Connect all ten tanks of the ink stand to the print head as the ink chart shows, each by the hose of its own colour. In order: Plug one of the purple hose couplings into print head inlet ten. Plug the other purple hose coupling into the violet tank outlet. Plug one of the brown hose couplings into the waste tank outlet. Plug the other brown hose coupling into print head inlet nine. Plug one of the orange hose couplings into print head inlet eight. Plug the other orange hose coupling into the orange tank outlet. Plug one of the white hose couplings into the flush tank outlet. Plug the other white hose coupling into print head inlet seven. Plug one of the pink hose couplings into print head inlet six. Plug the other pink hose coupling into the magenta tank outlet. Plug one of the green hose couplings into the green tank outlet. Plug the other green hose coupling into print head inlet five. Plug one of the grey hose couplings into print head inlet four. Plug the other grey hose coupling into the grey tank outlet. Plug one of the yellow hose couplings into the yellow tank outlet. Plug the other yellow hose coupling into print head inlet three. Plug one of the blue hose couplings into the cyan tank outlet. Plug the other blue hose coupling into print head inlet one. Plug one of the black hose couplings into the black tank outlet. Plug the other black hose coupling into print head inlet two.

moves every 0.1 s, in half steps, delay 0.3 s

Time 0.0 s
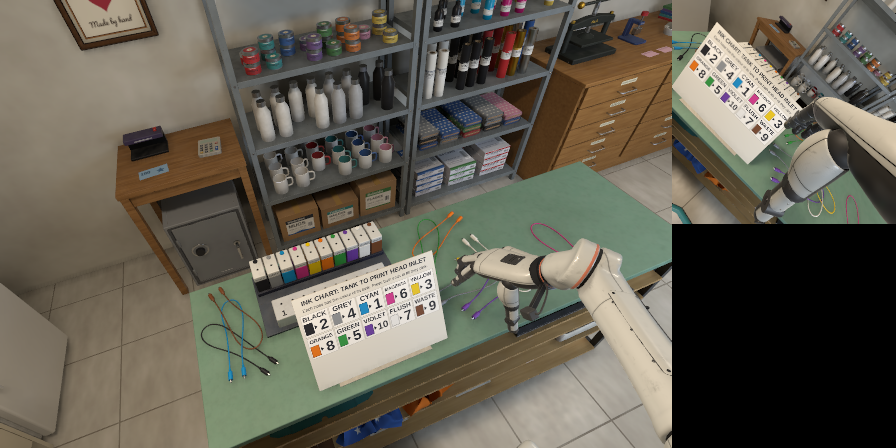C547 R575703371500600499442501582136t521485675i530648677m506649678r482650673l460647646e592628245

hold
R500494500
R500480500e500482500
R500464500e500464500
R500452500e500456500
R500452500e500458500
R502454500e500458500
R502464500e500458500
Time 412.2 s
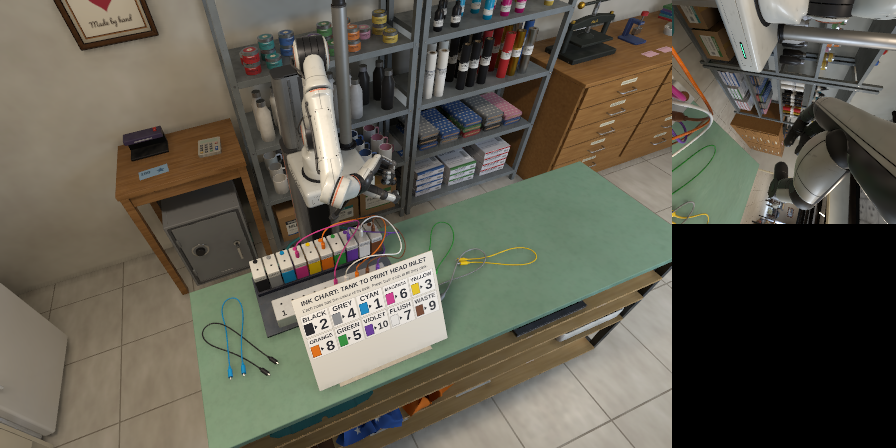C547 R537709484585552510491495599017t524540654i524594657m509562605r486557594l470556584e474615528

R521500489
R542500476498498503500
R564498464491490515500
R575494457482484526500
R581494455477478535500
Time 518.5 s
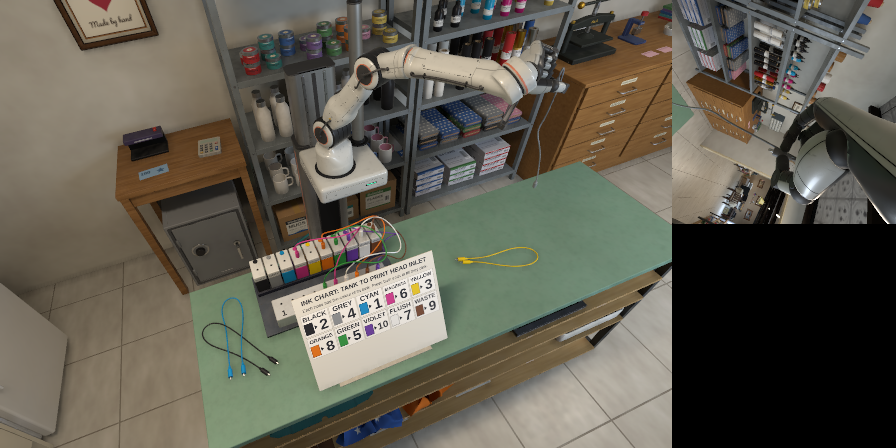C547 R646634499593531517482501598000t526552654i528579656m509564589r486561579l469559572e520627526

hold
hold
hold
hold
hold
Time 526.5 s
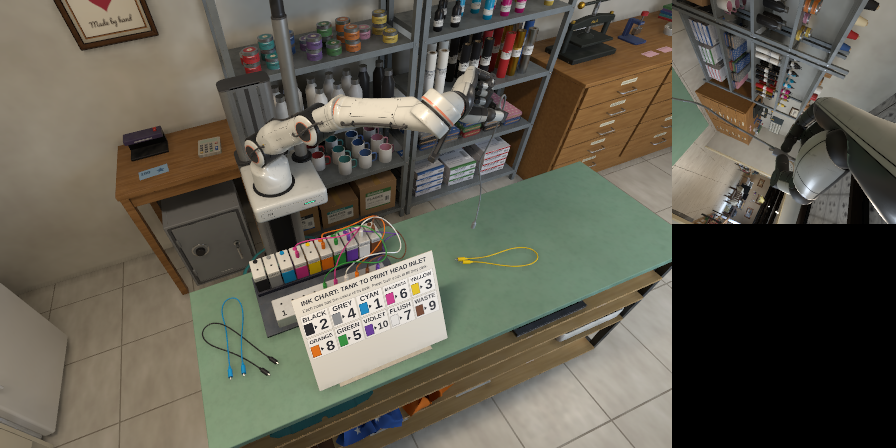C547 R595634468594531517482501598000t526552654i526579656m509564589r486561579l469559572e475648490

B500481500
hold
hold
hold
hold
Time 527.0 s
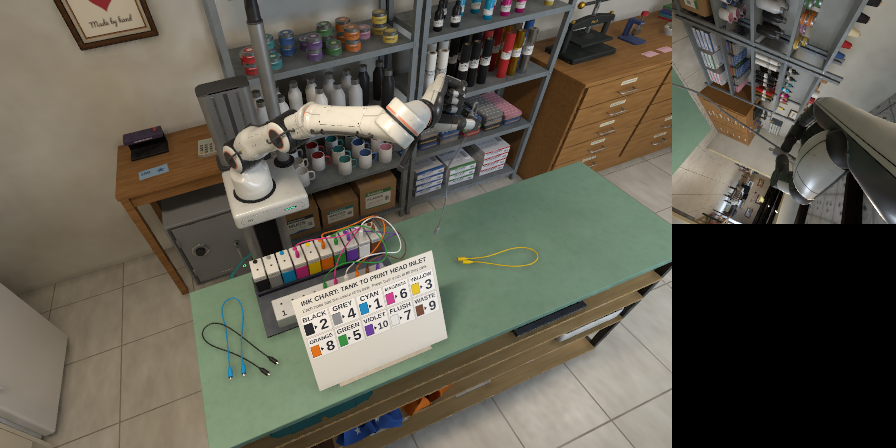C547 R578633462594531517482501598000t526552654i526579656m509564589r486561579l469559572e456648484

hold
R495496501
hold
hold
hold
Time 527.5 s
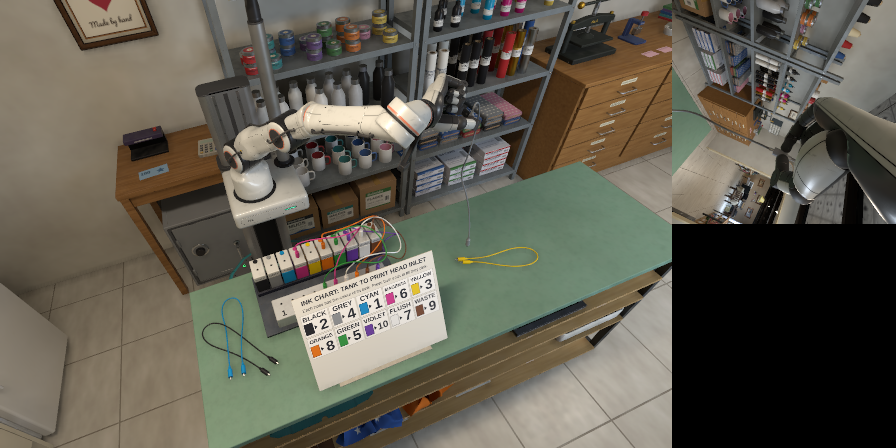C547 R579634462594531517482501598000t526552654i526579656m509564589r486561579l469559572e456648484

hold
R490504501498502499500t503522488
R483514501497504501500
R473518498496508500500
R473524486493512500500
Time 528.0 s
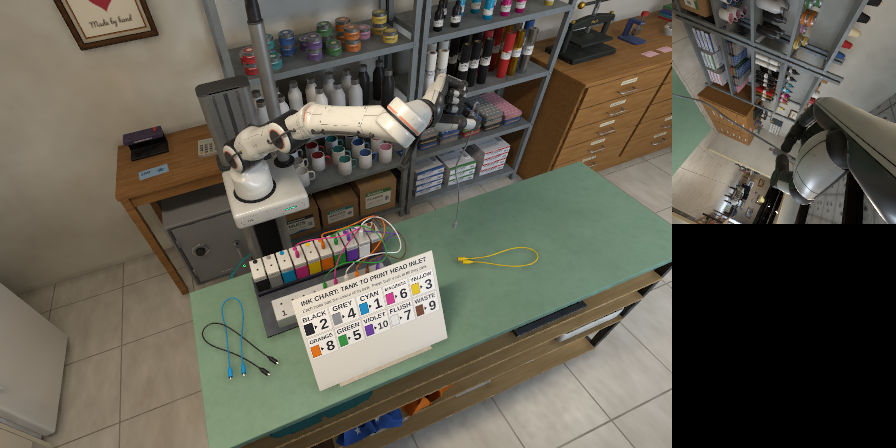C547 R579634462594531517482501598000t526552654i526579656m509564589r486561579l469559572e456649483

R474520470488516500500
R476516455485520502500
R480506448485522502500
R486502447486522501500
R490500452488520500500
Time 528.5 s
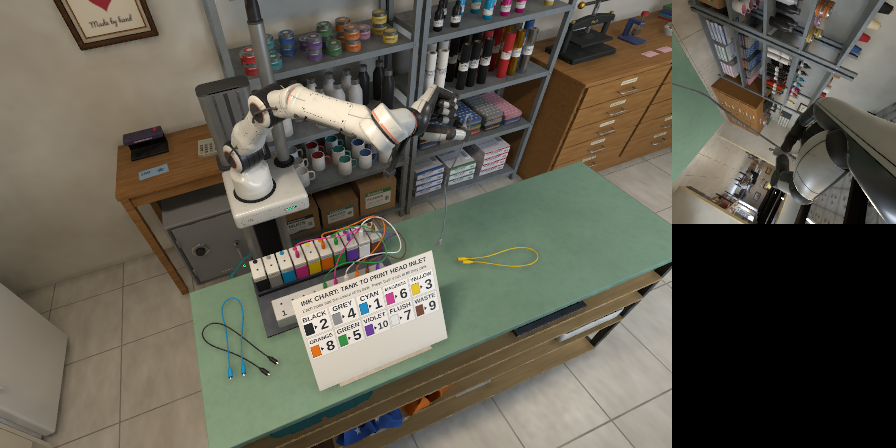C547 R574640457595530504493508599000t526552654i526579656m509564589r486561579l469559572e445632492

R490498459490516501500
R493496470495510501500
R495496478497506501500
R496498488497504501500
R495496497
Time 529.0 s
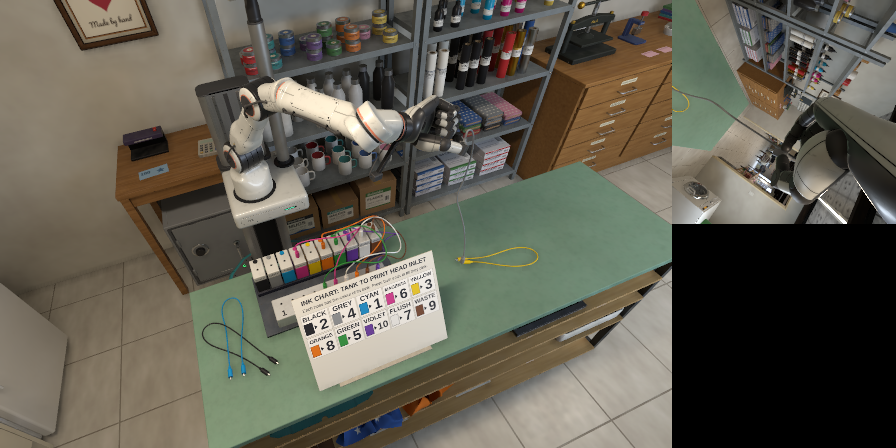C547 R572641443594531485509519598000t526552654i526579656m509564589r486561579l469559572e439628494

hold
hold
hold
hold
hold
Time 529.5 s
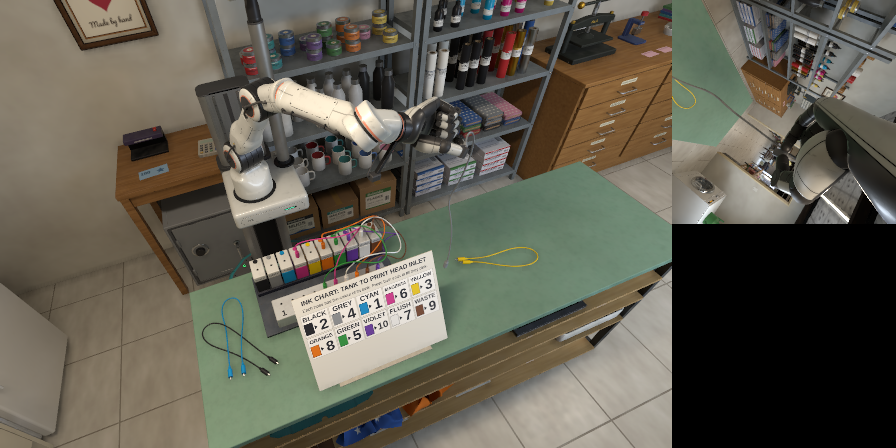C547 R571641440594531483511520597000t526552654i526579656m509564589r486561579l469559572e439628494

hold
hold
hold
hold
hold
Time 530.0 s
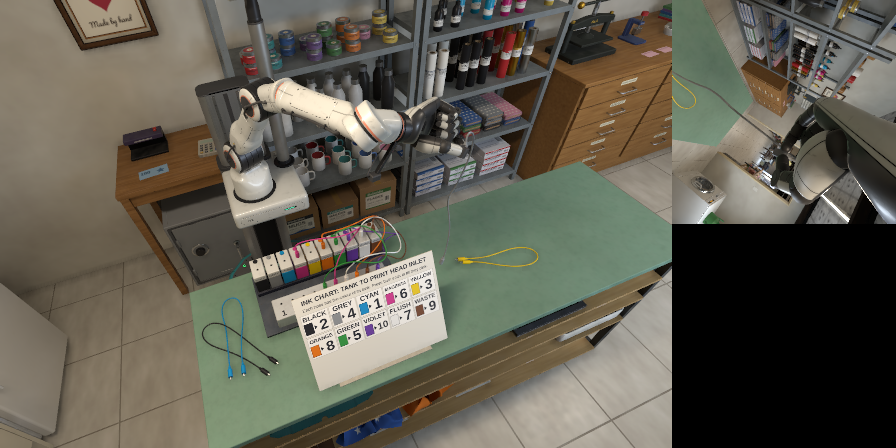C547 R571641440593531483511520597000t526552654i526579656m509564589r486561579l469559572e439628494

hold
hold
hold
Rt502522489
hold
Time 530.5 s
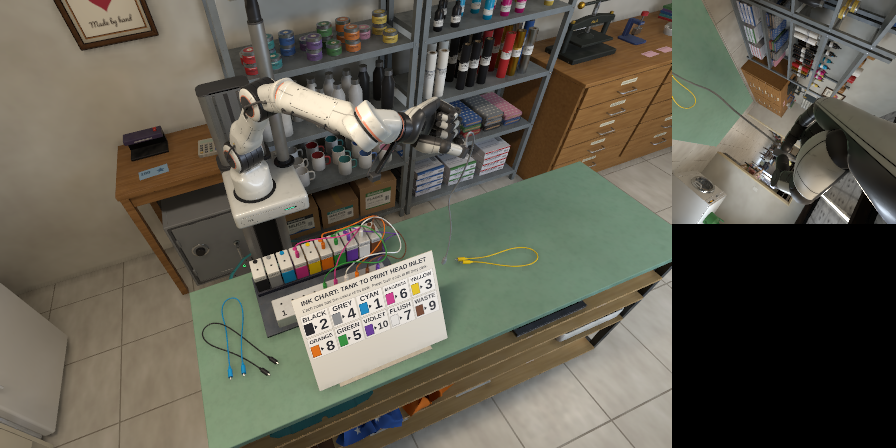C547 R571641440594531483511520597000t526552654i526579656m509564589r486561579l469559572e439628494

hold
hold
hold
hold
hold
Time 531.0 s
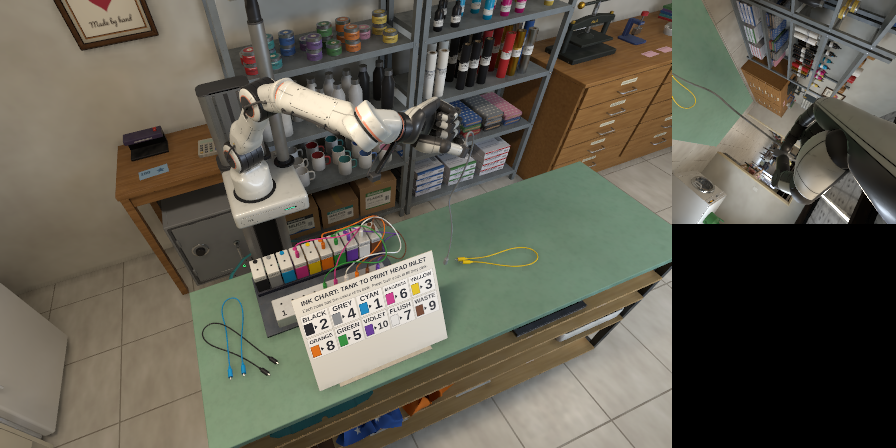C547 R571641440594531483511520597000t525553654i526579656m509564589r486561579l469559572e439628494

hold
hold
hold
hold
hold
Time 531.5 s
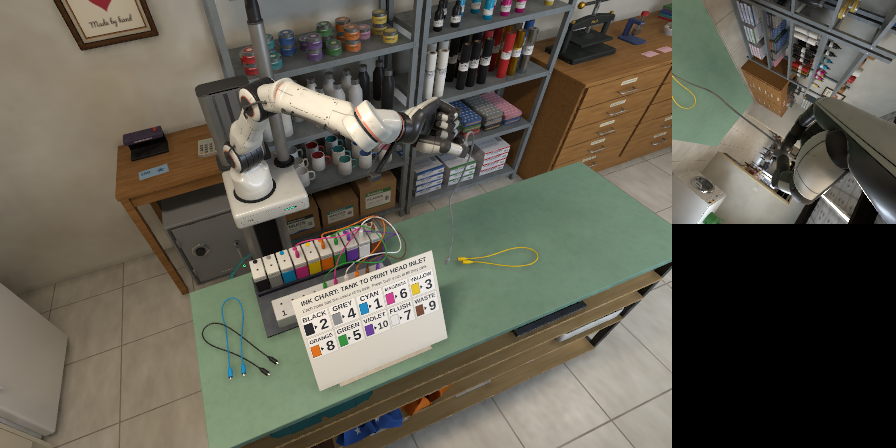C547 R571641440594531483511520597000t525553654i526579656m509564589r486561579l469559572e439628494

hold
hold
hold
hold
hold
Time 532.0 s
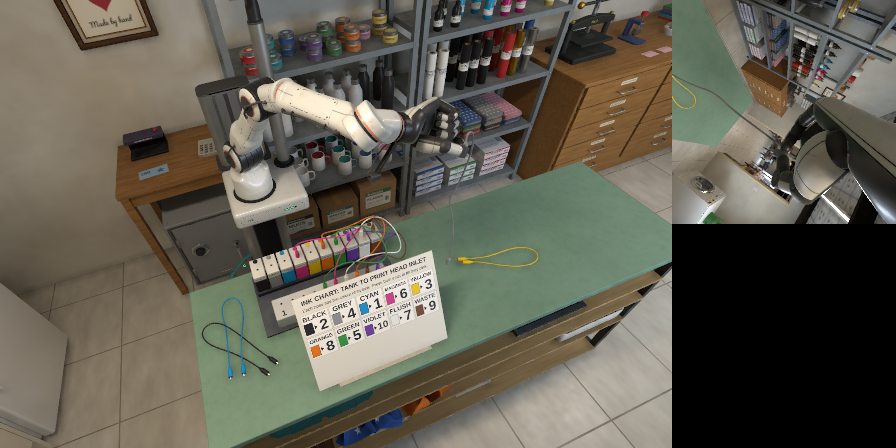C547 R571641440594531483511520597000t525553654i526579656m509564589r486561579l469559572e439628494

hold
hold
hold
hold
hold
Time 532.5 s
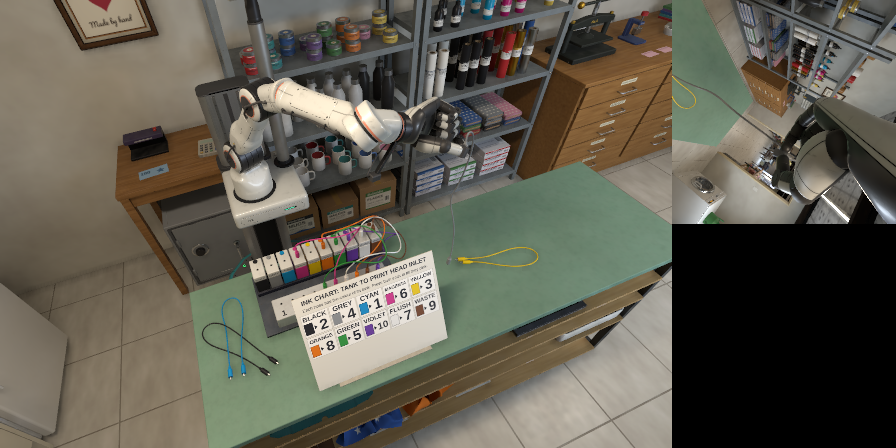C547 R571641440594531483511520597000t525553654i526579656m509564589r486561579l469559572e439628494

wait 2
R489514510
R481530516
R472542511502500501500
R465550500502498504500
R449556492504498505500
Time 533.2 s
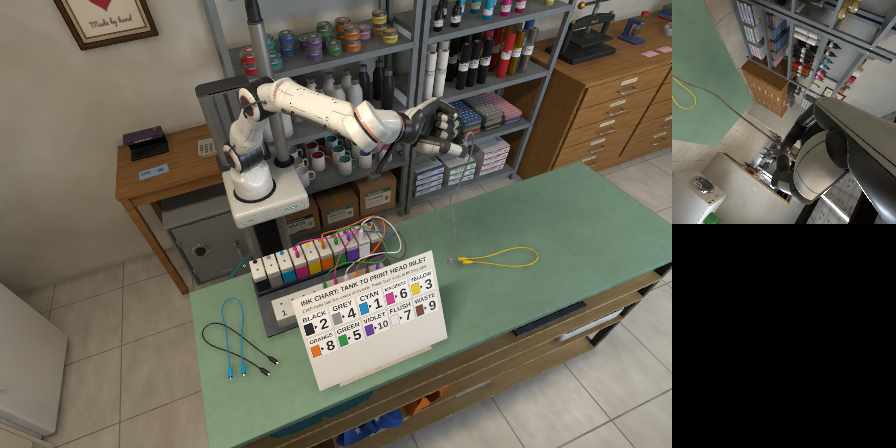C547 R571642440593531483511520597000t525553654i526579656m509564589r486561579l469559572e438627495

R430554488504498505500
R411552485503498507500
R400554483504498509500
R398560482505498510500
R401564482507496511500
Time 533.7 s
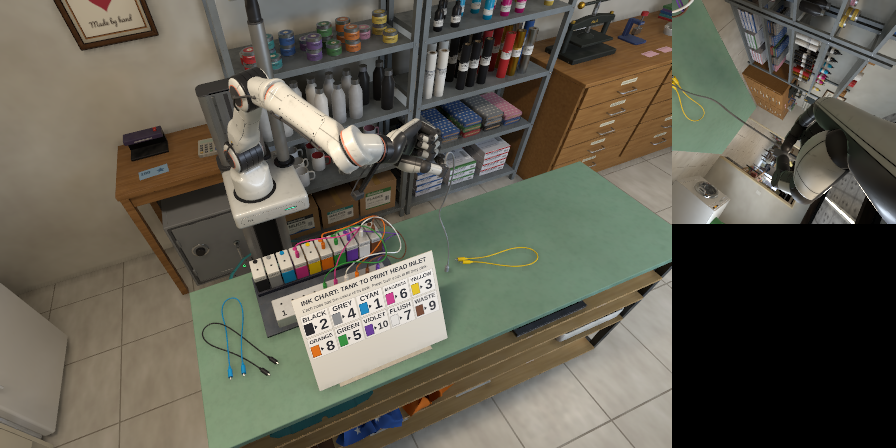C547 R559656440593533484511518598000t525553654i526579656m509564589r486561579l469559572e431622498

R404570481507496511500
R405572482507498511500
R404572484509498512500
R404572484508496514500
R405570482506496513500
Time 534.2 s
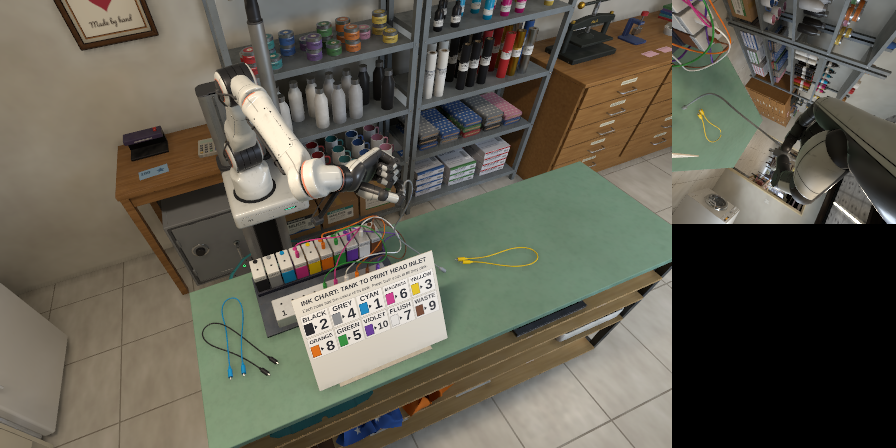C547 R533673435591540487508515599000t525553654i526579656m509564589r486561579l469559572e422619499

R404572481506496513500
R402570480509498512500
R404566481509498512500
R399566481506498513500
R399566481504498512500
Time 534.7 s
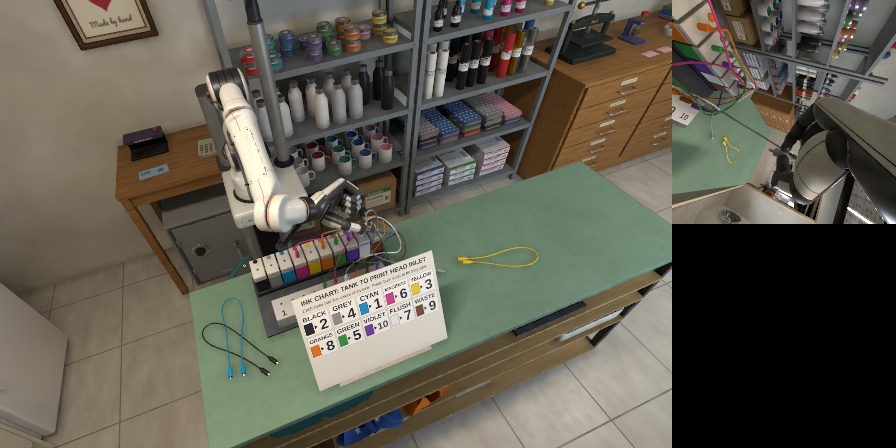C547 R507694431587548491505509599000t525553654i526579656m509564589r486561579l469559572e417620495

R402570480505498510500
R410574482506498509500
R427578486505498510500
R444582489504498509500
R466580494503498507500
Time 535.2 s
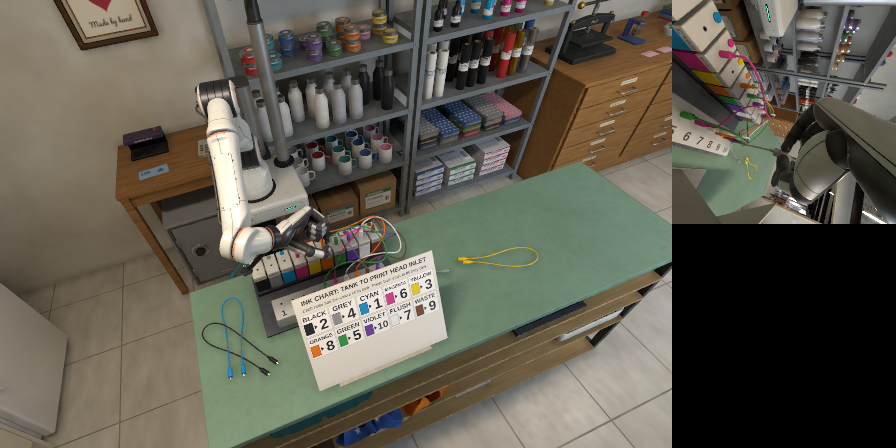C547 R481712425583556495503504600000t525553654i526579656m509564589r486561579l469559572e411624486

R485570498501498506500
R493558500501500505500
R497542501
R497522501
R499506502499500502500
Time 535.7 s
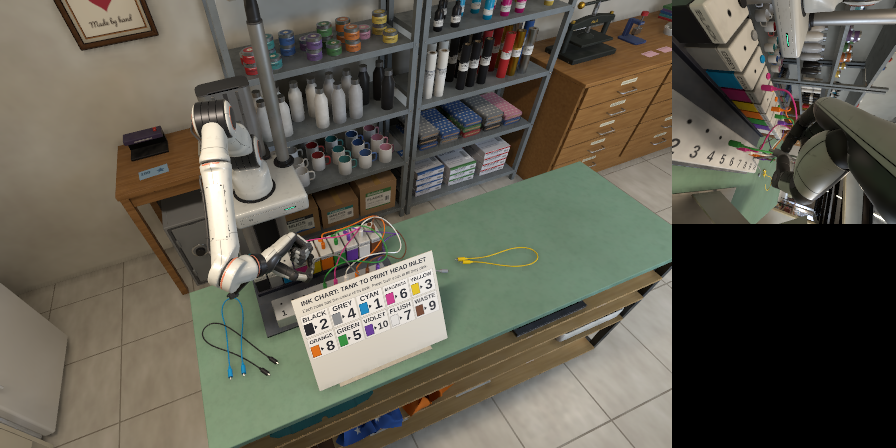C547 R468734423580560499501500600000t525552654i526579656m509564589r486561579l469559572e409632475

hold
hold
R500512500501500498500
R502528501500502496500
R502540501502502492500
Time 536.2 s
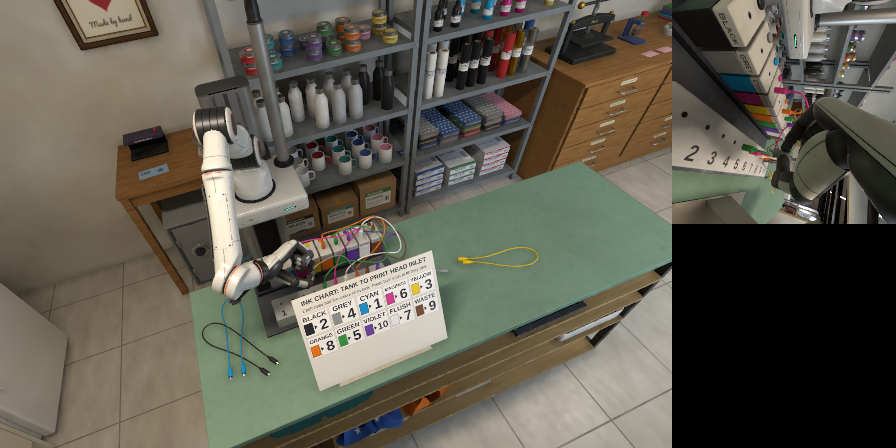C547 R468740423579561500501500600000t525553654i526579656m509564589r486561579l469559572e410634472

R501544503504502490500
R502548501504502490500
R502544504502502492500
R501534503
R499524502
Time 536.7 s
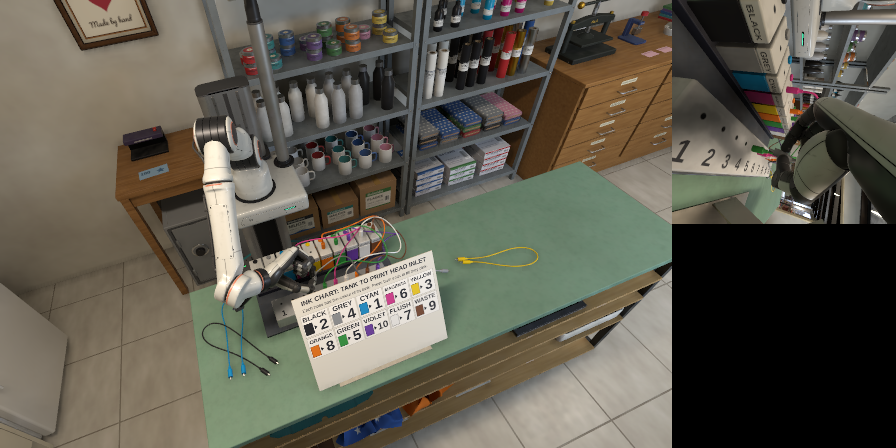C547 R469748423582557500502497600000t525552654i526579656m509564589r486561579l469559572e409640467

R499516502498500499500
R499512502
R499508502
R499506502
R496502502
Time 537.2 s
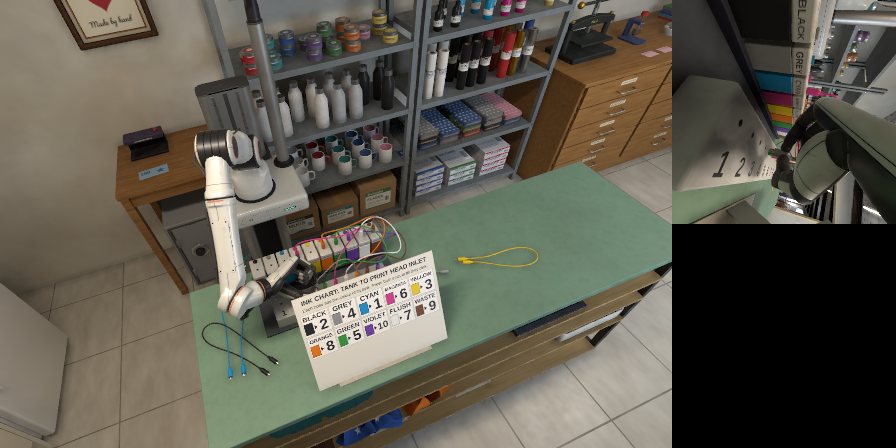C547 R469756423585553500502496600000t525553654i526579656m509564589r486561579l469559572e409646462

R493502500
R490502501
R487502502
R484500500
R479500499
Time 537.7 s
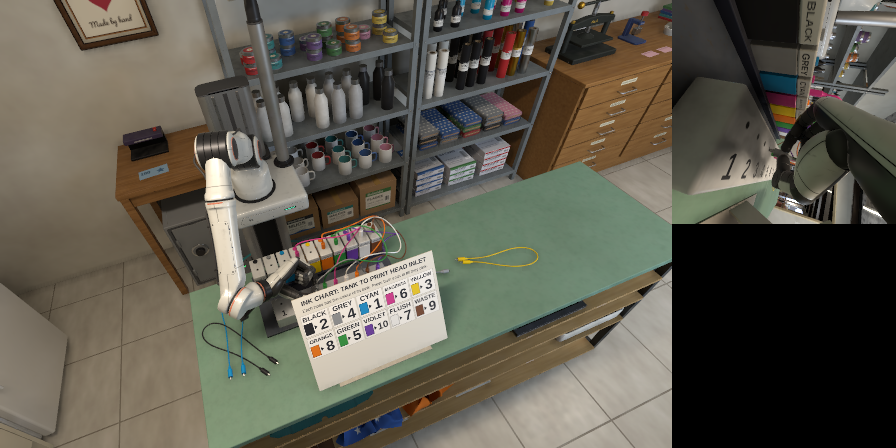C547 R469758423585553500502496600000t524553654i526579656m509564589r486561579l469559572e409646462

R486502501i505478485
R493504500499500502500
R497504501
hold
hold
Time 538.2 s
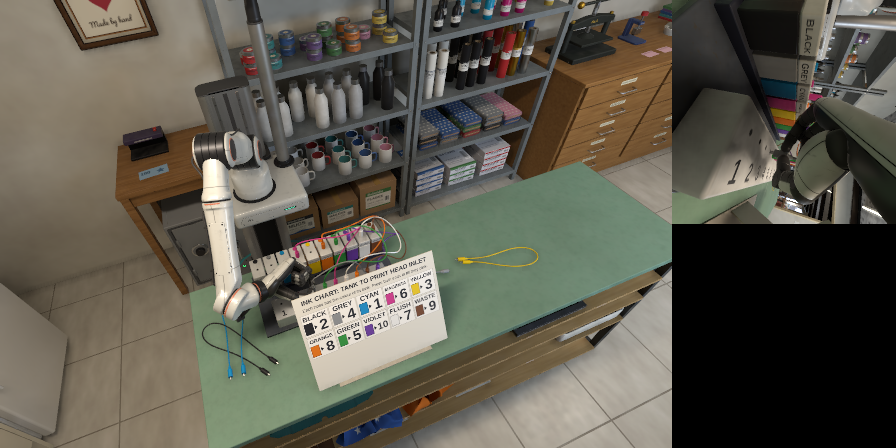C547 R466758423585553500503496600000t524553655i526580657m509564589r486561579l469559572e408647461

R496508500
R496510500
R496512500
R496512500
R497512501
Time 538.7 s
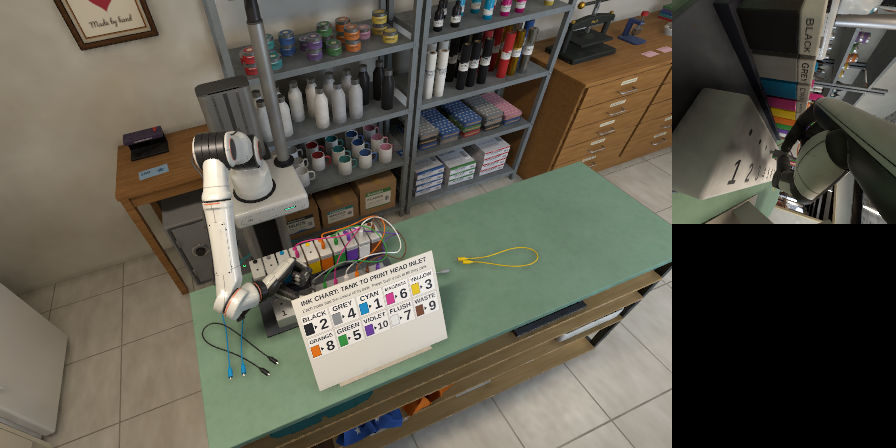C547 R466758422585553500503496600000t524553655i526580657m509564589r486561579l469559572e408647461

R497514501
R498516499
R498514499
R498508499t505521487i505477485
hold
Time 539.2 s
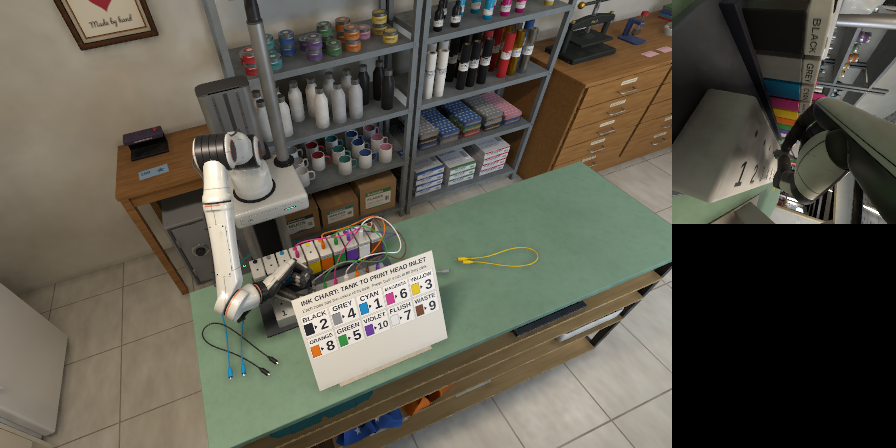C547 R466760422585553500503496600000t523553654i526580657m509564589r486561579l469559572e408648461

hold
R498504499t502511494i502488493
R498500499t500500501i500499500
R496496500t500499500i500501500
R493492500t500498500i500501500
R490482501t500497499i500502499
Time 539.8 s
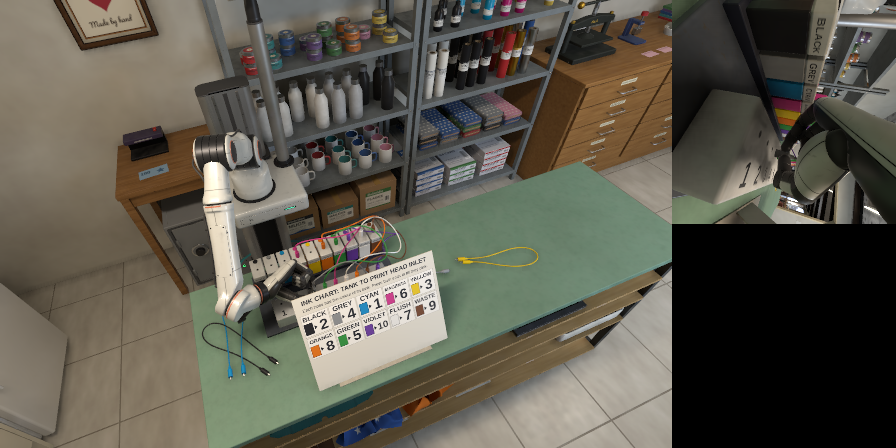C547 R466761422584554500503496600000t523553654i526580657m509564589r486561579l469559572e408648460

R485470502t500497500
R482456503t501492500i499509499m500498506r500498505l501498503
R483444501t501489501i499511500m500499508l501497505
R485424502i499509500m500499508r500497510l501497508
R487408502t501495500m500500509r500499506
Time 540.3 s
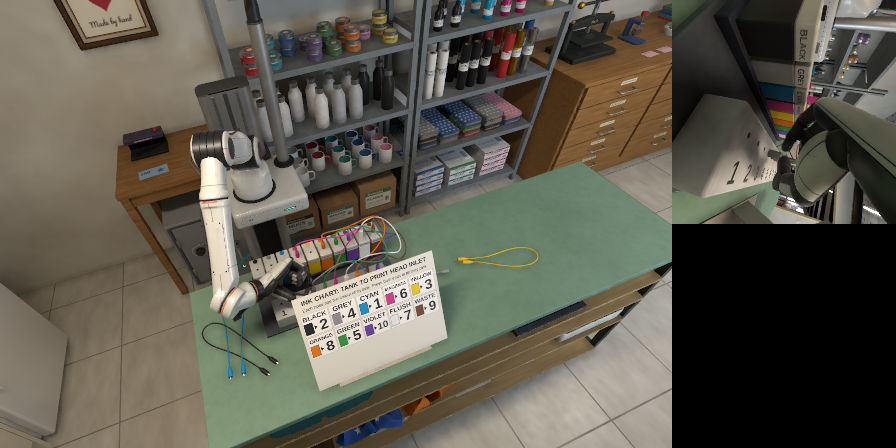C547 R464756422584553499503497600003t522550654i525584657m509564589r486561579l469559573e407646462

R492398502m500499508r500500505l500500504
R493398503r500500503l500500502
R496412502m500500503r500500503l500500503
R499436502
R502466501r500499502l501500502
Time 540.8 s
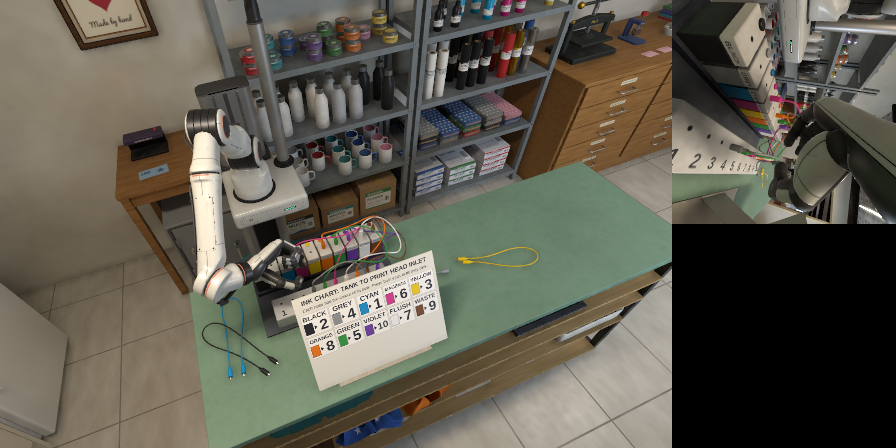C547 R460733422584554499503497600017t524540654i524594657m509562603r486559589l469556581e405635472

R502488501
Rr500499502
hold
hold
hold
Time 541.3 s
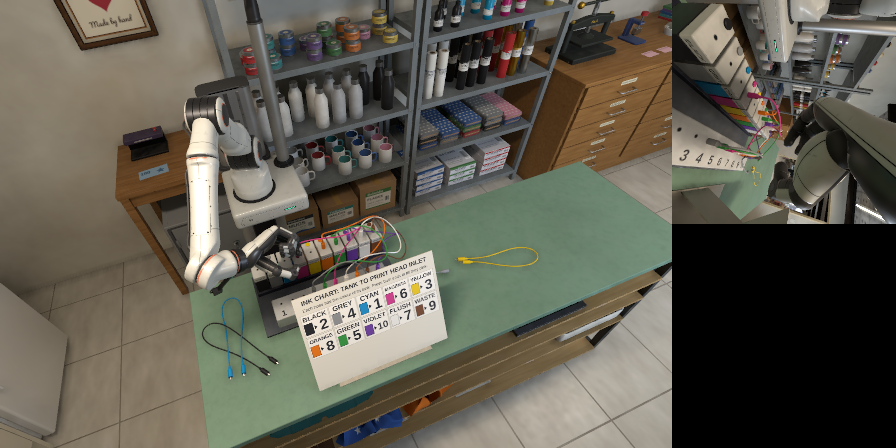C547 R460722422584554499503497600017t524540654i524594657m509562605r486558593l470556584e404629478

hold
R500500504
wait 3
B500496500
B500484500
B501468500
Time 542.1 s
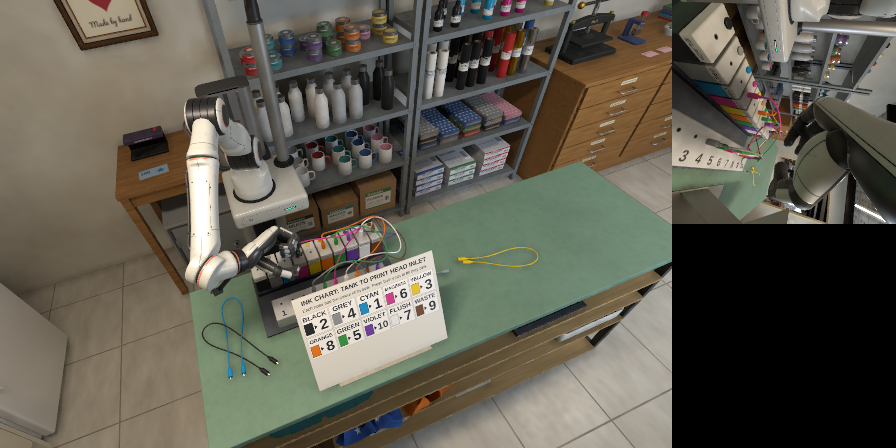C547 R460722422585553500503496600017t524540654i524594657m509562605r486557594l470556584e404630477

B501455500
B501449500
B500452500
B500462500
B500476500
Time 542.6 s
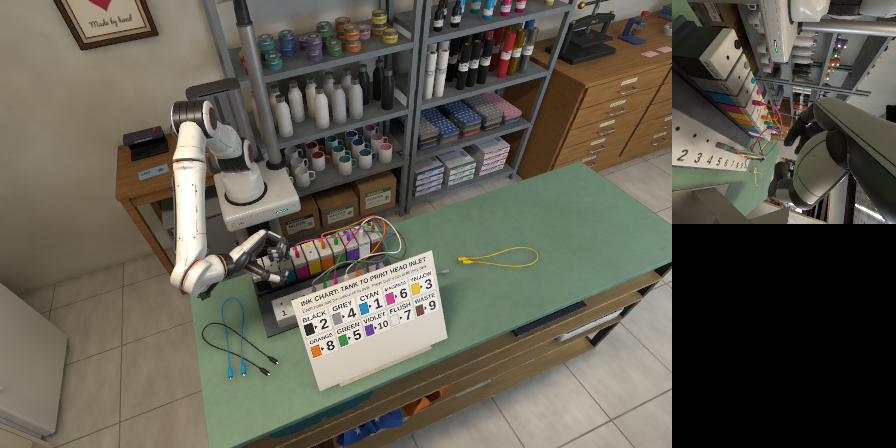C547 R449722418584554500503497600017t524540654i524594657m509562605r486557594l470556584e393630473

hold
hold
hold
hold
hold
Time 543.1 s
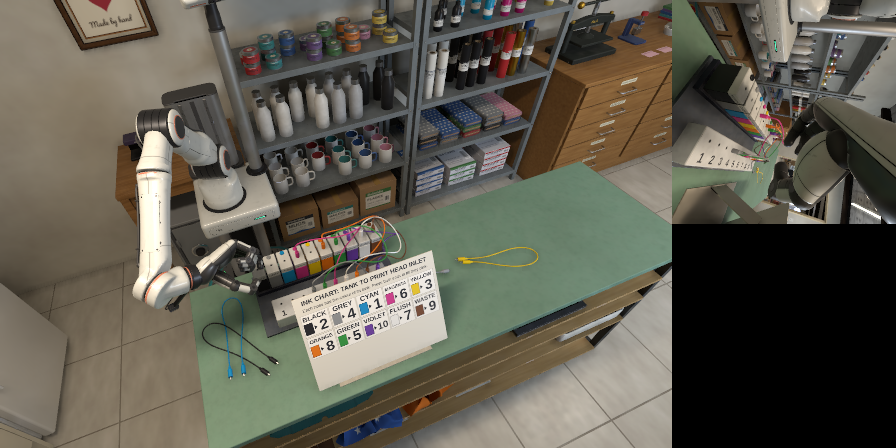C547 R432722411585553500503496600017t524540654i524594657m509562605r486557594l470556584e377630467

hold
hold
R515480507497498501500
R531460510495496501500
R547440515482486503500
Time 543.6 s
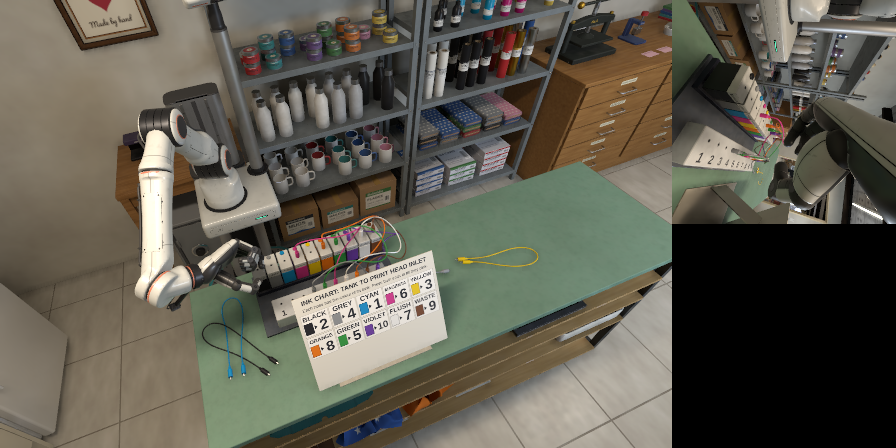C547 R433722412585553500503496600017t524540654i524594657m509562605r486557594l470556584e377630467

R555432517469478505500
R562424517460472504500
R562422517457470504500
R562420517456470503500
R561424519456470503500
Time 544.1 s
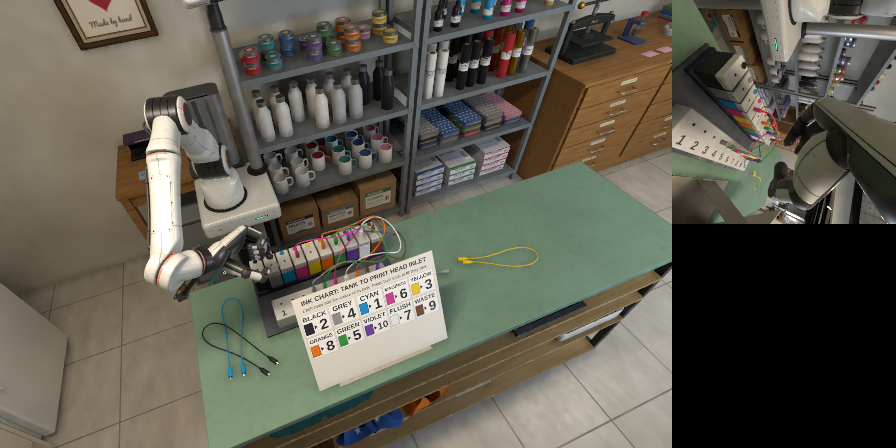C547 R442711414583555501493510599017t524540654i524594657m509562605r486557594l470556584e382624475

R561424519457470502500
R557424521457470502500
R556424527455470501500
R554426535455470501500
R544434555457468502500
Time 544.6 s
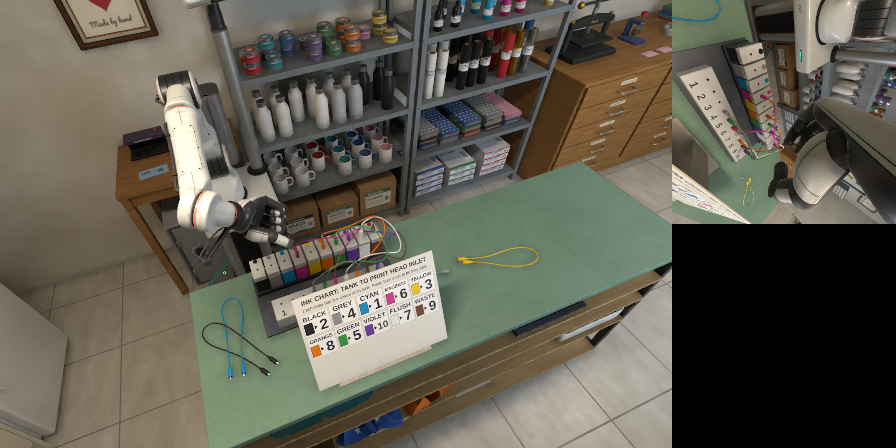C547 R460691419581558501465547581017t524540654i524594657m509562605r486557594l470556584e387617491

R534442575458466503500
R520462594463464503500
R514482600465462504500
R538492580466460505500
R571496553468458506500
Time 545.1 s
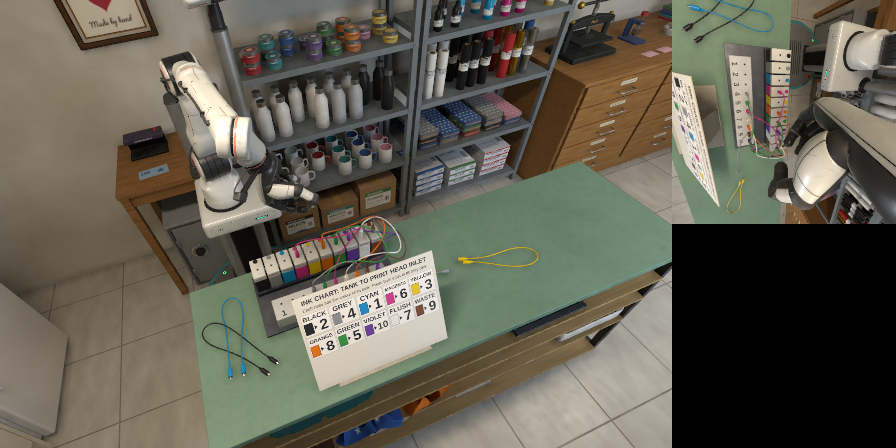C547 R473673431580560501445573541017t524540654i524594657m509562605r486557594l470556584e385611508

R594500522468458506500
R606498504466460502500
R613496496463462499500
R615496493462462498500
R617498492462464498500
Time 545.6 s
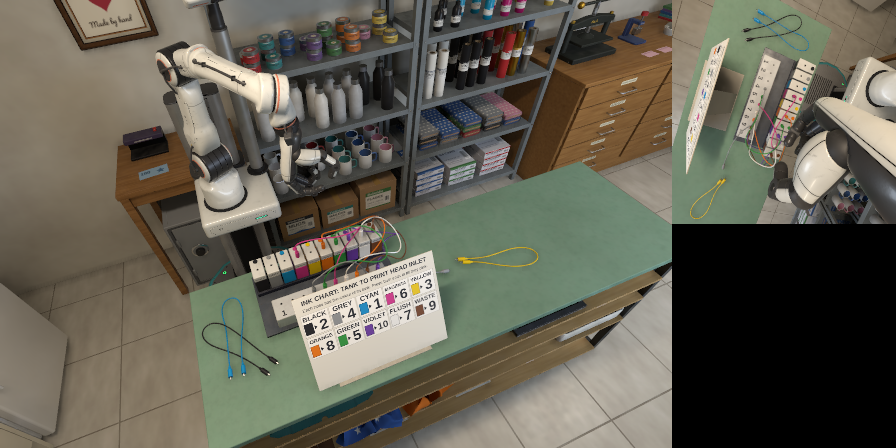C547 R487671449575566510435575493017t524540654i524594657m509562605r486557594l470556584e381610517

R618498490461466495500
R621498490459466494500
R621496490459466494500
R623500491459468494500
R621512490461468495500
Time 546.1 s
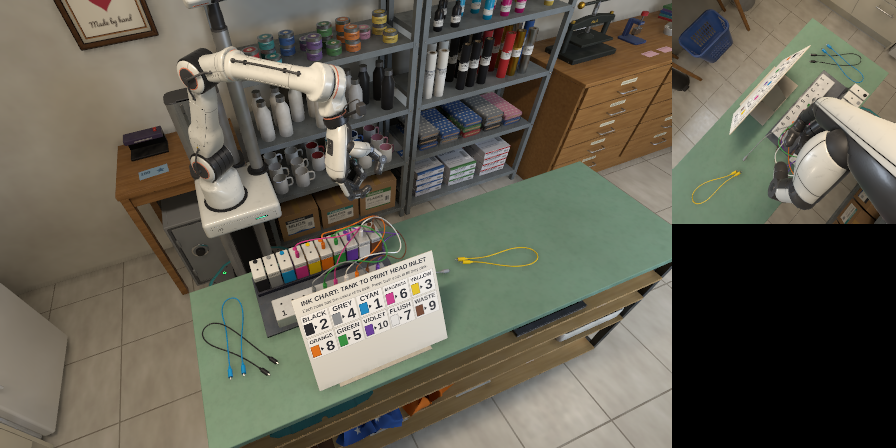C547 R519671448570570513446564445017t524540654i524594657m509562605r486557594l470556584e398614511

R611536491464470497500
R595564490466472502500
R565592493470474507500
R538612495473474514500
R515620495478476517500
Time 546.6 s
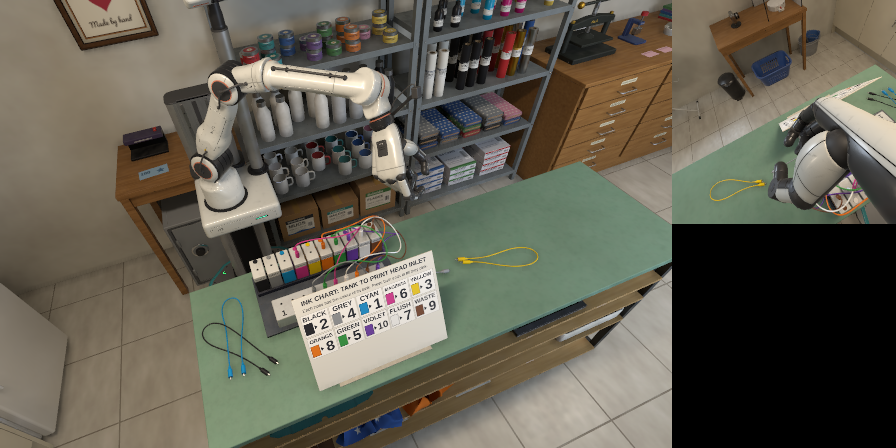C547 R552675446567574510470538412017t524540654i524594657m509562605r486557594l470556584e418622507

R504624498480476518500
R499624497482476517500
R499624497484478518500
R499626497487478518500
R499628497489478519500
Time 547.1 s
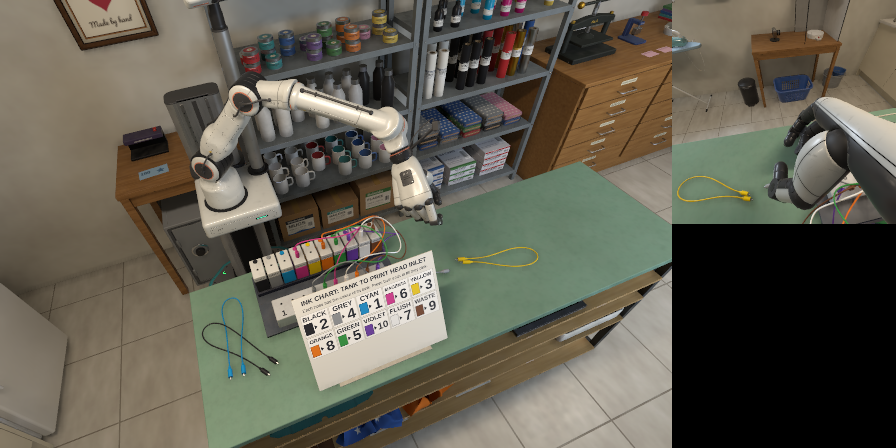C547 R563704446553585507491513401017t524540654i524594657m509562605r486557594l470556584e429630506

R500626496490482517500
R505622496492484514500
R507612500496488510500
R507600500499494506500
R508580498
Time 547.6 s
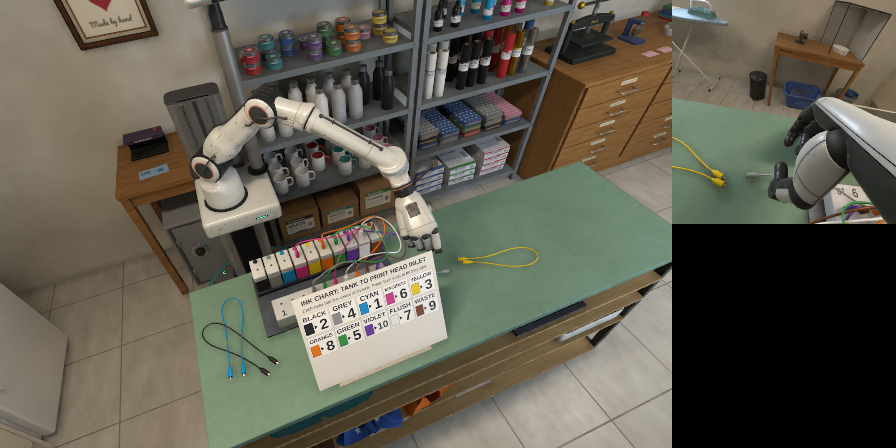C547 R563739446535593506512501401017t524540654i524594657m509562605r486557594l470556584e439640503

R505558499
R501532498
hold
hold
hold
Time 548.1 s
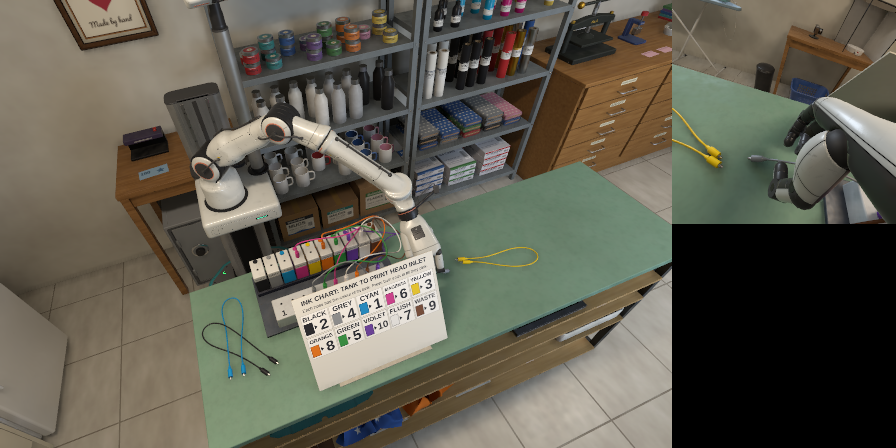C547 R566763446529595506519500402017t524540654i524594657m509562605r486557594l470556584e448653500

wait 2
R497498498
R495498497
hold
R497496501
hold
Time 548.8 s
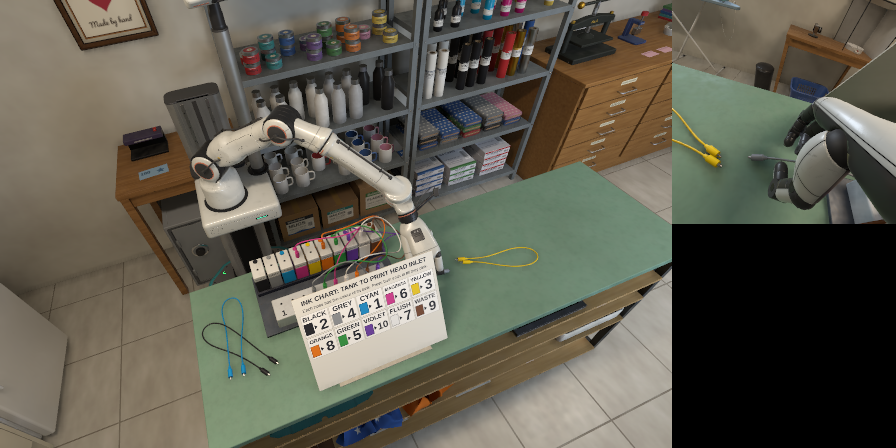C547 R566765446530595506518500402017t524540654i524594657m509562605r486557594l470556584e449654500

hold
R515512502499490502500i500499499
R535526505499480502500t500505499i500495498m500500499r500500498l500500499
R542538504498478503500t500502500i500498500m500500501r499500500l500500501
R540538503499480502500t500504499i500496499m500500499r500500499l500500499
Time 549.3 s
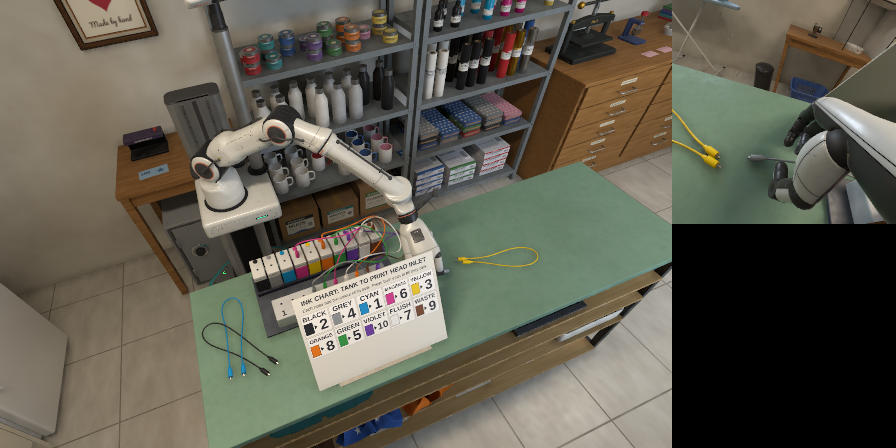C547 R566764445530595506518500402017t524540654i524594657m509562605r486557594l470556584e449654500

R528538503500486500500t501509497i502491497m500500496r500501496l500500497
R516532500498492499500t500498500i500499500m499500500r500500501l501500500
R506522501t501503499i501495499m500500499r500500499l501500499
R502512501t500495503i499505503m500500503r500500503l500500502
R497504501t500498502m500500502r500500501l500500501
